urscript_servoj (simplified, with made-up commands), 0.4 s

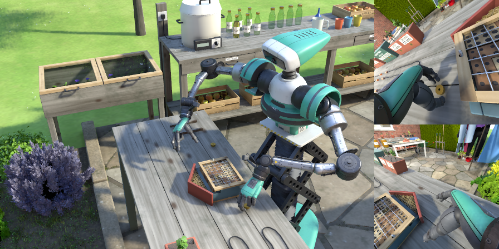R joints 74 77 -80 115 81 -33 50, 502 -199 147, 0 58 -82, 100 1 0, 96, tips 15 -10 124, 24 104 125, 6 104 125, -10 40 66, -21 39 59. L joints 39 57 -57 121 24 -74 70, 462 201 22, 0 -1 -100, -99 -17 1, 42, tips 15 -18 124, 24 -75 125, 6 -75 125, -10 -40 66, -21 -39 60. Torso joints 278. Base. Camera 1414 1174 1263, -48 -71 -52, -82 57 -4
right: servoj([1.2880, 1.3486, -1.4024, 2.0049, 1.4100, -0.5694, 0.8683])
right: rq_move(0)
right: set_thumb([0.015, -0.010, 0.124])
right: set_index([0.024, 0.104, 0.125])
right: set_middle([0.006, 0.104, 0.125])
right: set_ring([-0.010, 0.040, 0.066])
right: set_little([-0.021, 0.039, 0.059])
left: servoj([0.6840, 0.9983, -0.9998, 2.1047, 0.4170, -1.2983, 1.2226])
left: rq_move(144)
left: set_thumb([0.015, -0.018, 0.124])
left: set_index([0.024, -0.075, 0.125])
left: set_middle([0.006, -0.075, 0.125])
left: set_ring([-0.010, -0.040, 0.066])
left: set_little([-0.021, -0.039, 0.060])
set_torso([0.278])
set_base([0.000, 0.000, 0.0000])

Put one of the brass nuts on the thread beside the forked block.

right: servoj([1.2885, 1.3445, -1.4025, 2.0009, 1.4102, -0.5709, 0.8681])
right: set_thumb([0.015, -0.009, 0.123])
left: servoj([0.6655, 0.9863, -1.0111, 2.0783, 0.3886, -1.2741, 1.2323])
left: set_little([-0.021, -0.038, 0.059])
set_base([0.000, 0.000, 0.0001])
